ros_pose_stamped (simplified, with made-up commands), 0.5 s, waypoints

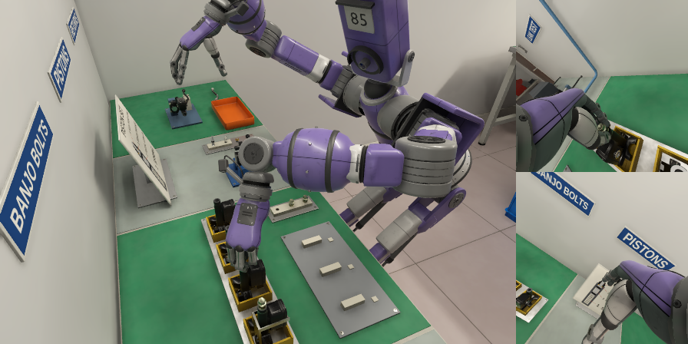R 586 -120 1182, 0 0 -100, 100 0 0, 96, tips 15 -12 123, 21 106 124, 4 106 125, -13 107 122. L 625 283 932, 0 0 -100, -60 -80 0, 5, tips 16 -35 124, 24 -57 125, 6 -55 125, -10 -40 64. Base. Camera 733 726 1491, -26 -76 -59, -94 35 -4
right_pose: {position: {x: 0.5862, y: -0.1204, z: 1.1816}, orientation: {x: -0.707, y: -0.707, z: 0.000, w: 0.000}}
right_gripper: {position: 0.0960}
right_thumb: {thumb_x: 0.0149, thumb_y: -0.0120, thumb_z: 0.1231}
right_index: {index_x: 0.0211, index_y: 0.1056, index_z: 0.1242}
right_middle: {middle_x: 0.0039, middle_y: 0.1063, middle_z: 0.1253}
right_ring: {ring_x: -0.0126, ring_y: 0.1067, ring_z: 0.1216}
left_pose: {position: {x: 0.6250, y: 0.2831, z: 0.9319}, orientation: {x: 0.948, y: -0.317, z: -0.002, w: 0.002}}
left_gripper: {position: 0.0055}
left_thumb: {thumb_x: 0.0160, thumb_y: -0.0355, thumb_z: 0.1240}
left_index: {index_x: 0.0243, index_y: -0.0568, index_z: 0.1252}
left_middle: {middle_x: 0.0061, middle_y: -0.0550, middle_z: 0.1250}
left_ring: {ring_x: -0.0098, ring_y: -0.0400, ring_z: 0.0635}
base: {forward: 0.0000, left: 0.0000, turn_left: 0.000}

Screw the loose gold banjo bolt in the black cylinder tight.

right_pose: {position: {x: 0.5862, y: -0.1206, z: 1.1820}, orientation: {x: -0.707, y: -0.707, z: 0.000, w: 0.000}}
left_pose: {position: {x: 0.6249, y: 0.2854, z: 0.9319}, orientation: {x: 0.647, y: -0.762, z: -0.001, w: 0.001}}
left_gripper: {position: 0.0000}
left_thumb: {thumb_x: 0.0155, thumb_y: -0.0473, thumb_z: 0.1206}
left_index: {index_x: 0.0221, index_y: -0.0474, index_z: 0.1223}
left_middle: {middle_x: 0.0058, middle_y: -0.0494, middle_z: 0.1233}
left_ring: {ring_x: -0.0098, ring_y: -0.0400, ring_z: 0.0587}
base: {forward: 0.0000, left: 0.0001, turn_left: 0.000}
